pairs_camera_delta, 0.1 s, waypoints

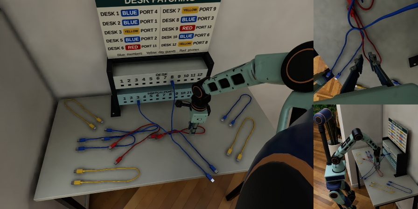R 167 119 888, -2 64 77, -1 -77 64, 22. Base. Camera 820, 2 -64 -77

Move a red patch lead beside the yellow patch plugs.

position x=+0 y=+9 z=+9 rotation rx=+0.1 ry=+0.4 rz=+0.5 grip=+1 | base forward=+0 left=+0 turn_left=+0.0
